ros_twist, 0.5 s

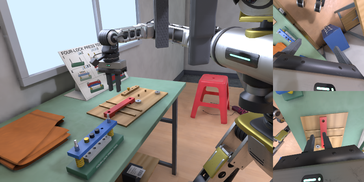R 424 -329 137, 0 0 -100, 79 -62 0, 28. L 361 180 381, 0 0 -100, 0 100 0, 110. Base. Camera 461 421 424, -16 -91 -38, -98 20 -7

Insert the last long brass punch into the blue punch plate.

right_twist: {linear: {x: -0.083, y: -0.217, z: -0.042}, angular: {x: 0.00, y: 0.00, z: 0.00}}
right_gripper: {position: 0.028}
left_twist: {linear: {x: 0.000, y: 0.000, z: 0.000}, angular: {x: 0.00, y: 0.00, z: 0.00}}
left_gripper: {position: 0.110}
cmd_vel: {linear: {x: 0.000, y: 0.000}, angular: {z: 0.000}}
